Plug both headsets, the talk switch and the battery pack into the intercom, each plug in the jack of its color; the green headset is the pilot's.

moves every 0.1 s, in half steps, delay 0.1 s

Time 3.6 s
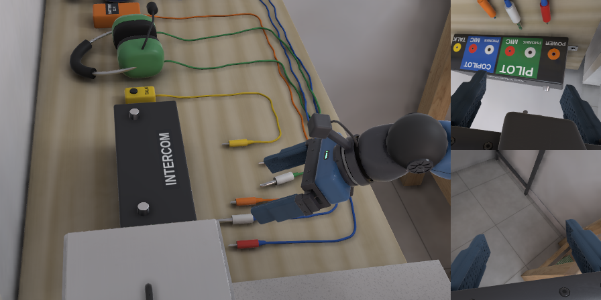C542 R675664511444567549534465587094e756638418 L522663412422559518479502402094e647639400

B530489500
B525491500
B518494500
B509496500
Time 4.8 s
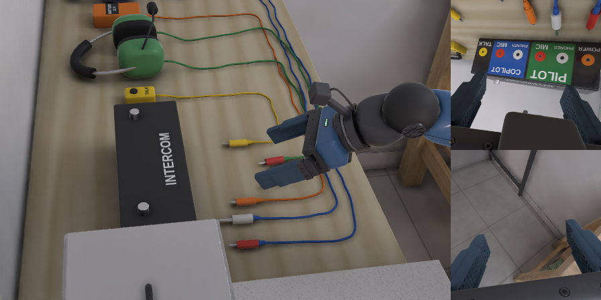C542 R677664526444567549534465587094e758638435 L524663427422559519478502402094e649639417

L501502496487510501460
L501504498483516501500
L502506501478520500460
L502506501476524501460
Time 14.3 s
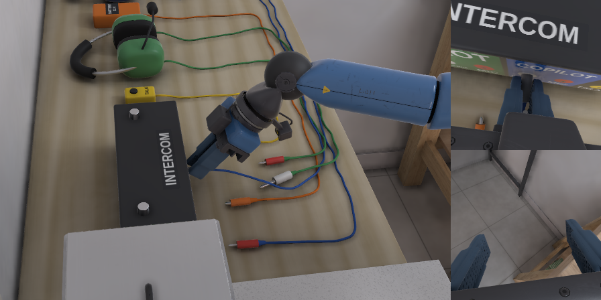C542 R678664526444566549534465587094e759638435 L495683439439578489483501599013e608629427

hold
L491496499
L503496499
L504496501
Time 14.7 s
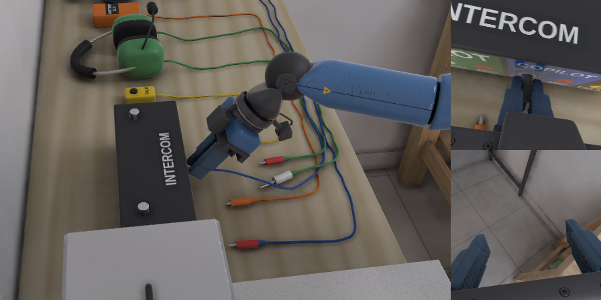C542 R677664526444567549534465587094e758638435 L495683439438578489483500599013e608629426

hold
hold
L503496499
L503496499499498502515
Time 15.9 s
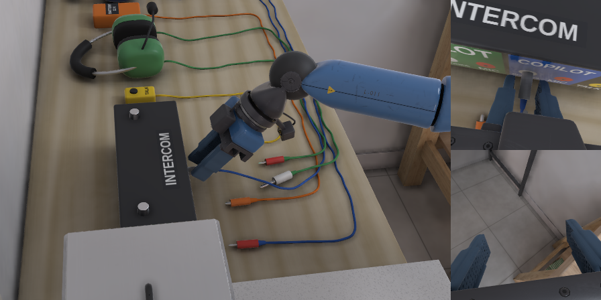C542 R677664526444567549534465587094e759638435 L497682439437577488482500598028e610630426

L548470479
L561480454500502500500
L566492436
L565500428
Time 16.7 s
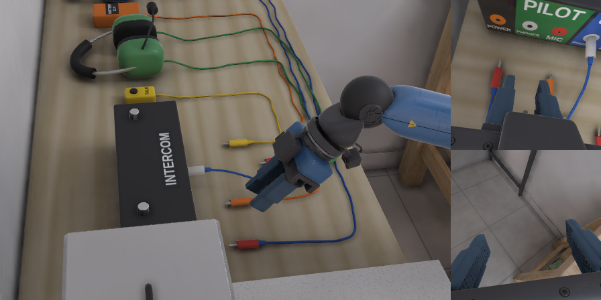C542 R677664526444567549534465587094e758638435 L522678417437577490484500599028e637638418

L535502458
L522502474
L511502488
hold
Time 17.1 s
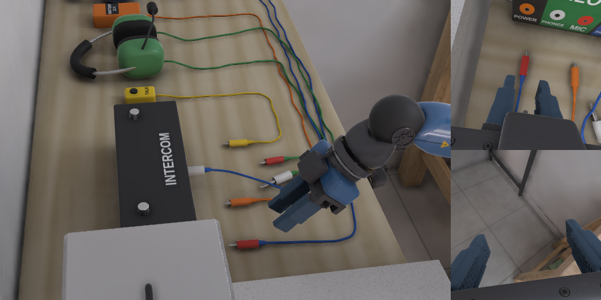C542 R677664526444567549534465587094e758638435 L529679409437577490485500599028e645639417

hold
hold
L485514497
L472530496
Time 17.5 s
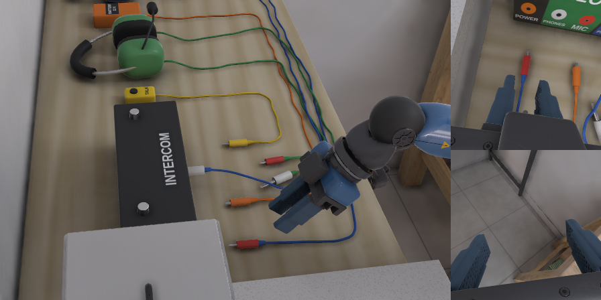C542 R677664526444567549534465587094e758638435 L528679409437577490484500599028e646639417

L467536495
L470536495500502500500
L474530495
L481522497
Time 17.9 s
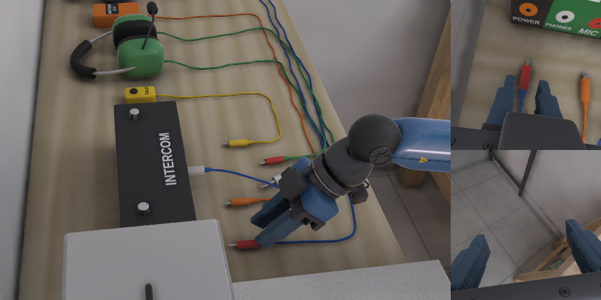C542 R677664526444567549534465587094e758638435 L521687408437577491485500599028e639638416

L485520497
L485516497
L489510498
hold
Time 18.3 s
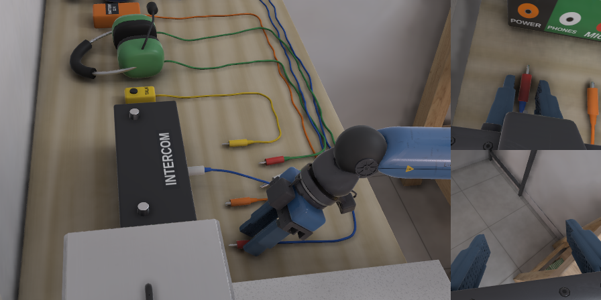C542 R677664526444567549534465587094e758638435 L518691407437577491485500599028e635638416

hold
hold
L502498501500500500472
hold
L500500500
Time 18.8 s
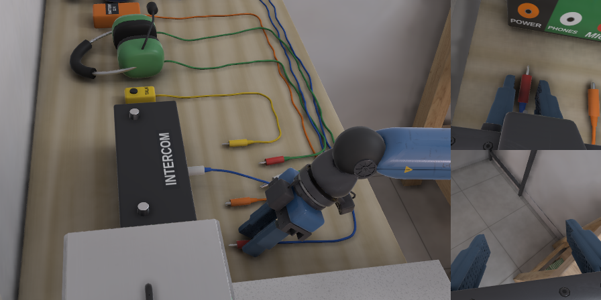C542 R677664526444567549534465587094e758638435 L518691407437577491485500599028e634638416

hold
hold
hold
L500496500
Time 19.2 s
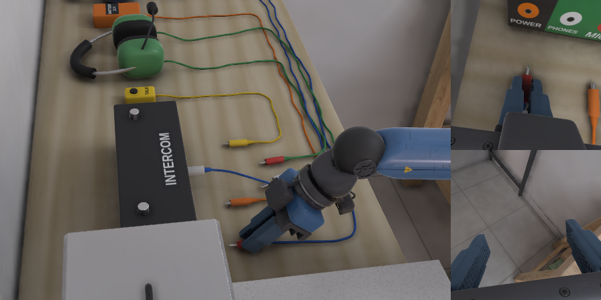C542 R677664526444567549534465587094e758638435 L518691407437577491485500599011e634638416

L500476500
L501452503
L494434516
L488430536
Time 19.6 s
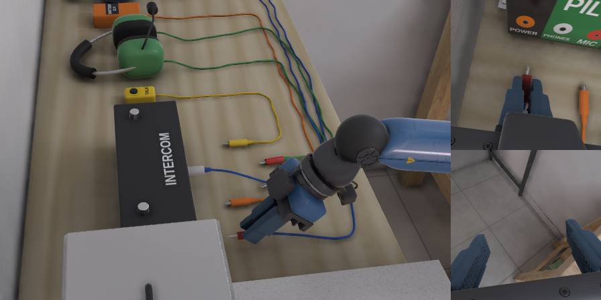C542 R677664526444567549534465587094e758638435 L518684408437577491485500599011e635638416

L479454565500498500500
L469486587
L466500598
L467500600500498500500
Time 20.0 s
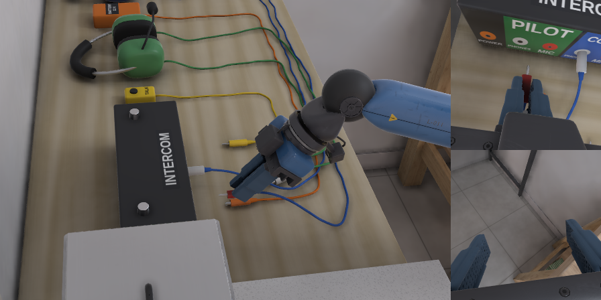C542 R677664526444567549534465587094e758638435 L512677423437577490484500599011e630637419

L468500599
L469500594
L472500582500500500500
L476502566
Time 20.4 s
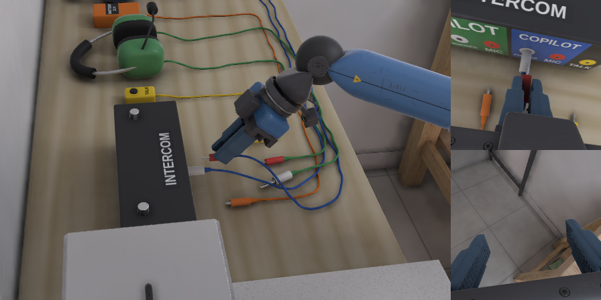C542 R677664526444567549534465587094e758638435 L505677444437577489483501599011e619634425

L480512542
L481522521
L484526506
L487526498
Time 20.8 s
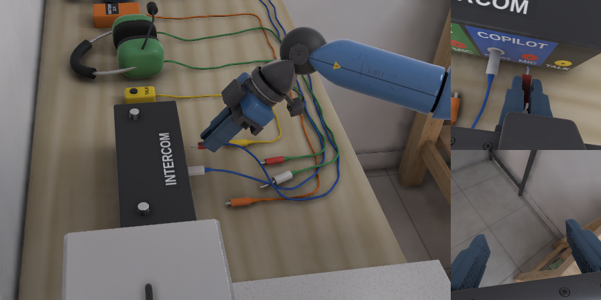C542 R677664526444567549534465587094e758638435 L500680452437577489483501599011e612631430

L491514496
L498504499
hold
L503500499500498500500
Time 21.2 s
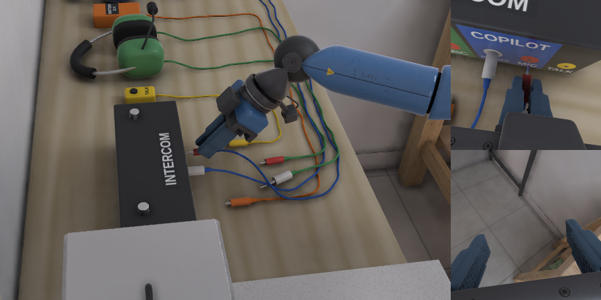C542 R677664526444567549534465587094e758638435 L499683452437577489483500599011e610630431

hold
hold
L494498498
L488496499502502501500
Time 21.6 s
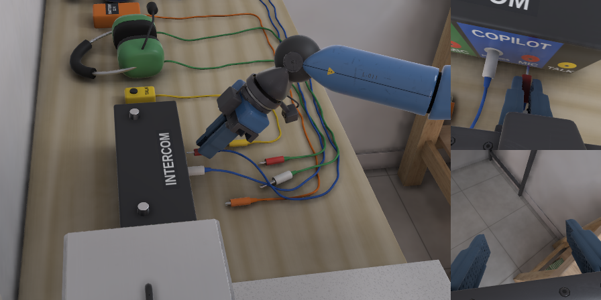C542 R677664526444567549534465587094e758638435 L499683452437577488482501598011e610630431

L485498497
L483498496
L481498497
L476498496
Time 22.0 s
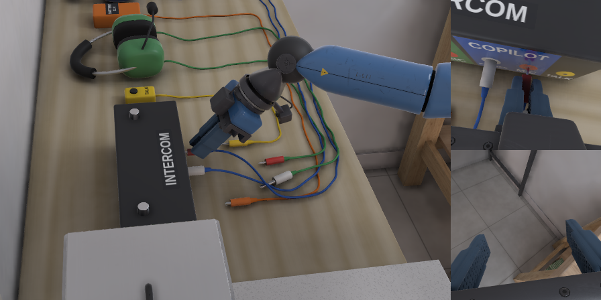C542 R677664526444567549534465587094e758638435 L495683451437577489483500599011e608628431

L472498496500500500500
L468498493
L474498495
L476498496
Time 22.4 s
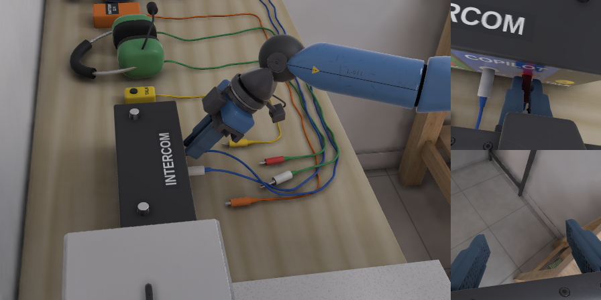C542 R678664526444566549535465587094e759638435 L493683451438578489483500599011e603626432

hold
hold
L491498499
L502498501
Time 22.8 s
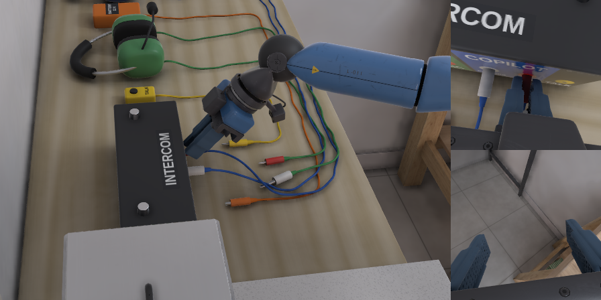C542 R678664526444566549534465587094e759638435 L493683451438578490483500599011e603626432

L504498501
hold
hold
hold
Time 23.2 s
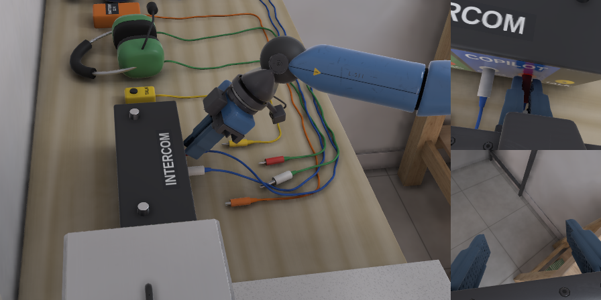C542 R676664526444567549534465587094e758638435 L493683451437577490483500599011e605627431

L501498498499498502517
hold
L503498499500500500500
hold
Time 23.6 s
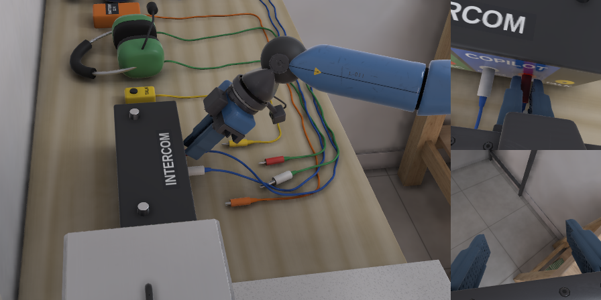C542 R677664526444567549534465587094e758638435 L493683451437577489483500598021e605627431

hold
hold
L503498499
L515484503
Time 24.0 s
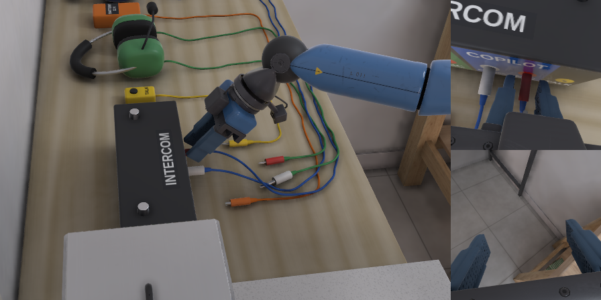C542 R677664526444567549534465587094e759638435 L494683451437577489483500599028e605627431

L531470508
L552470523
L574482537
L582494547
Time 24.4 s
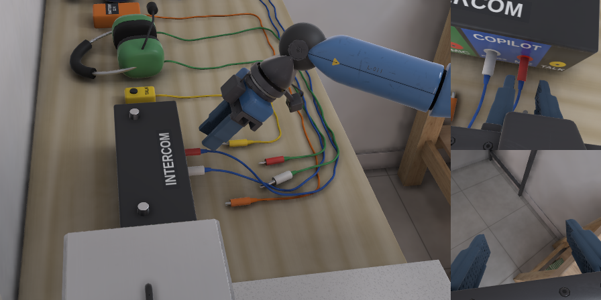C542 R677664526444567549534465587094e758638435 L502678455437577489483500599028e612630431

L579504550499500502500
L573508549
L565508543
L547504531
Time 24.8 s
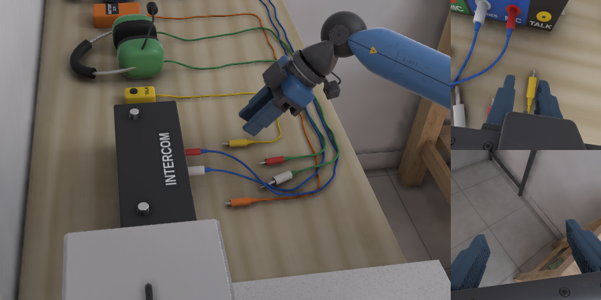C542 R677664526444567549534465587094e758638435 L519678465436576489483500599028e624635430

L530502520
L515502510
L505502503
hold
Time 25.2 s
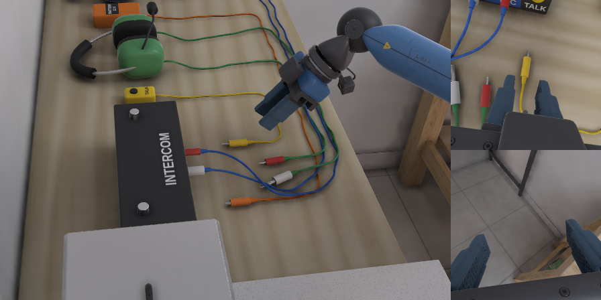C542 R677664526444567549534465587094e758638435 L525679469436576489483500599028e628636430

hold
L487514498
L474530495
L470536495
L469534496
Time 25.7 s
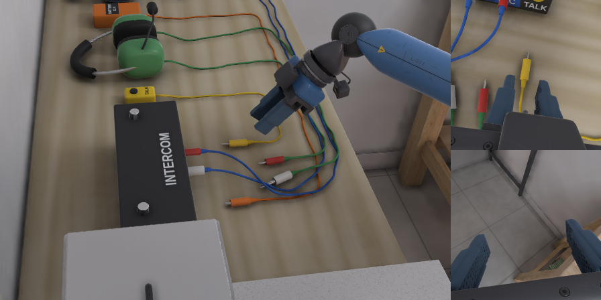C542 R677664526444567549534465587094e758638435 L523682469436576489483500599028e626635431

L473528497
L481522497
L485520497
L485516497
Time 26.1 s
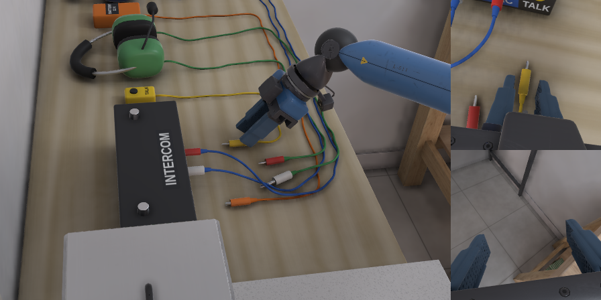C542 R677664526444567549534465587094e758638435 L517689468436576489483500599028e622634433

hold
L498502499
hold
hold
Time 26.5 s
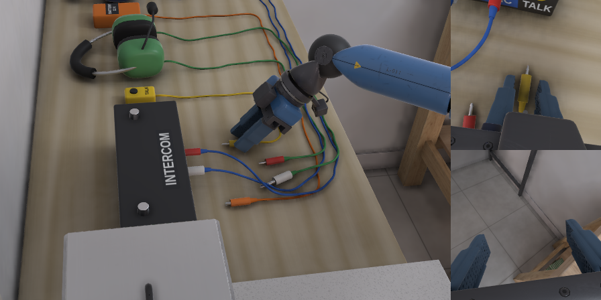C542 R677664526444567549534465587094e758638435 L515691468436576489483500599028e620633434

L500500500500500500472
hold
hold
hold
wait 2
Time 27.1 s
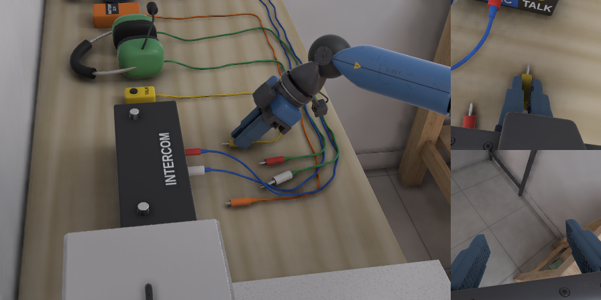C542 R677664526444567549534465587094e758638435 L515691468436576489483500599011e620633434

L500494500
L500476500
L494458498
L466456494
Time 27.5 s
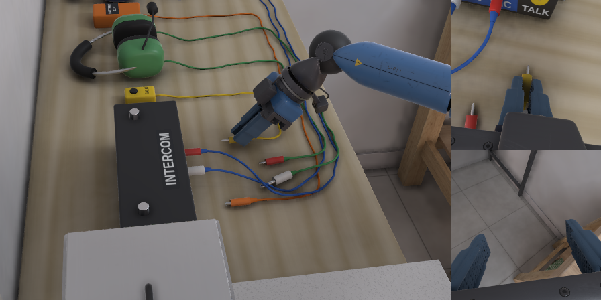C542 R677664526444567549534465587094e758638435 L514688468436576489483500599011e620633433

L438466488
L434484487
L444498490
L457502493
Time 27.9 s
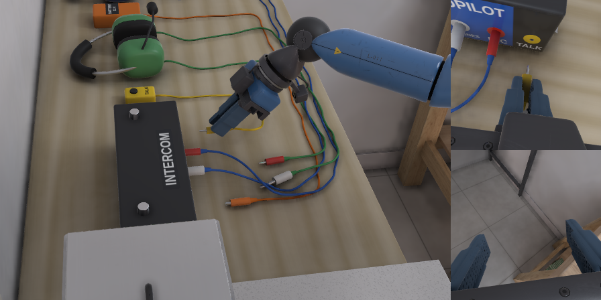C542 R677664526444567549534465587094e758638435 L503682465437576489483500599011e612629435

L469502496502500501500
L483500496
hold
hold
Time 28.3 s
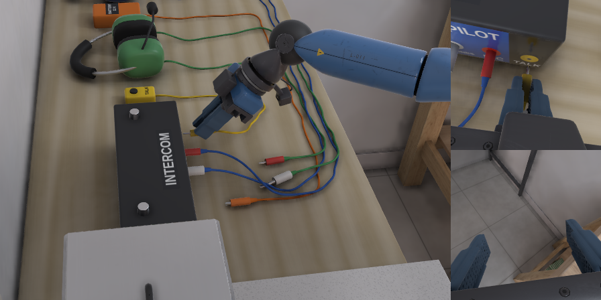C542 R677664526444567549534465587094e758638435 L497683464436576489483499599011e606626437

hold
L496500499
L491500499497500501500
L487500498
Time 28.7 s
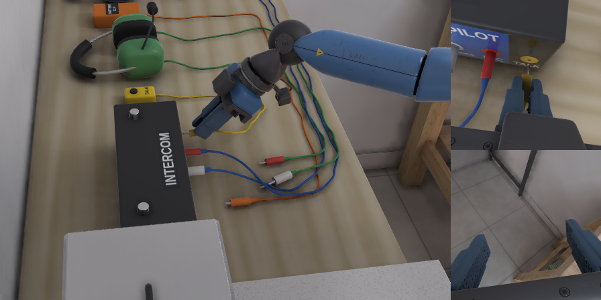C542 R677664526444567549534465587094e758638435 L496683464436576489483500599011e605626437

L483500496
L479498496
L476498496
L472498496
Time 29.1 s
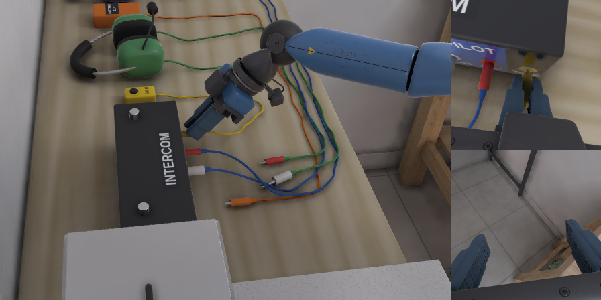C542 R677664526444567549534465587094e758638435 L493683464436576488483501599011e602624438

L470498495
L473498497
hold
hold
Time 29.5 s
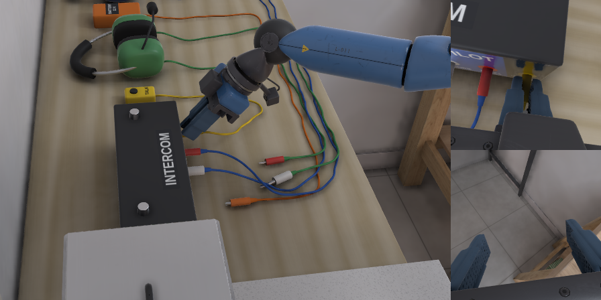C542 R678664526444566549535465587094e759638435 L491683463437577488483501599011e598621439

hold
L491498499
L503498502
L506498502
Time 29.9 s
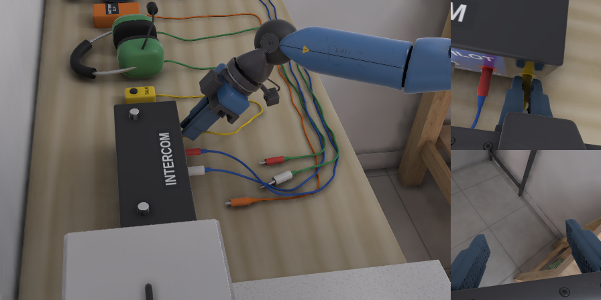C542 R677664526444567549534465587094e759638435 L491683463437577489483501599011e599622438

hold
hold
hold
L503498499500500500517
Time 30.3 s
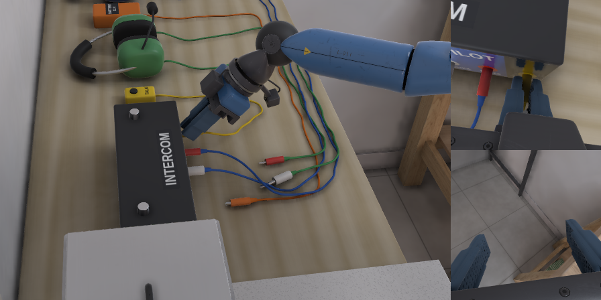C542 R677664526444567549534465587094e758638435 L491683463436576489483500599011e600623438

hold
hold
hold
L504496501
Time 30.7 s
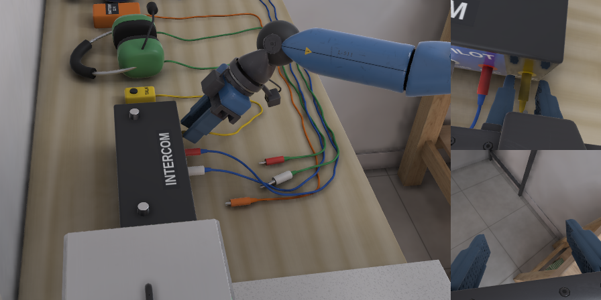C542 R677664526444567549534465587094e758638435 L492683463436576489483500599028e601623438

L516484501
L531472497
L550472475500498500500
L563480453
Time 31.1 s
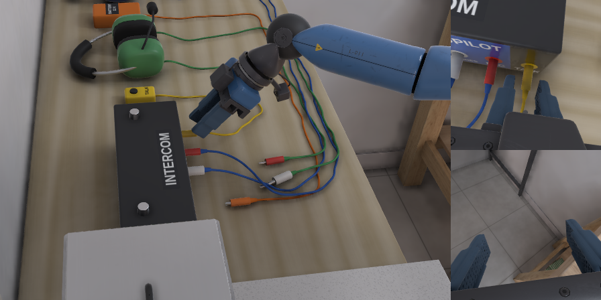C542 R677664526444567549534465587094e759638435 L497679463436576489483500599028e605626437

L566492433501498498500
L564500425501496498500
L565506423499496497500
L562508424
